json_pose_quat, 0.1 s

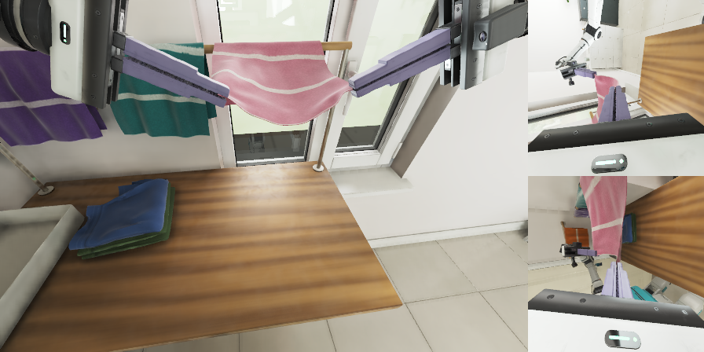R 454 -138 373, -9 89 -45, -13 -45 -88, 2. L 430 62 369, 12 -88 -45, -22 42 -88, 3. Base. Head 0 42. Camera 154 0 467, 74 0 -67, 0 -100 0
{"right": {"position": [0.454, -0.138, 0.373], "rotation": [0.521, -0.850, 0.032, 0.070], "gripper": 0.002}, "left": {"position": [0.430, 0.062, 0.369], "rotation": [0.006, 0.128, -0.843, 0.523], "gripper": 0.003}, "base": [0.000, 0.000, 0.000], "head": [0.000, 0.734]}

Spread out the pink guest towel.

{"right": {"position": [0.433, -0.138, 0.394], "rotation": [0.524, -0.841, 0.064, 0.119], "gripper": 0.000}, "left": {"position": [0.409, 0.062, 0.390], "rotation": [0.056, 0.159, -0.829, 0.533], "gripper": 0.002}, "head": [-0.002, 0.733]}
